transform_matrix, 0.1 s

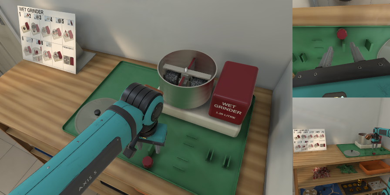R 563 68 96, 0 2 -100, -47 88 2, 48. Base. Camera 383 -163 667, 43 50 -75, 67 -74 -10
matrix: -0.884 -0.467 0.000 0.563 -0.467 0.884 0.019 0.068 -0.009 0.017 -1.000 0.096; gripper: 0.048
base: 0.000 0.000 0.000

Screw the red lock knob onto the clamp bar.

matrix: -0.904 -0.427 0.001 0.545 -0.427 0.904 -0.002 0.067 0.000 -0.003 -1.000 0.070
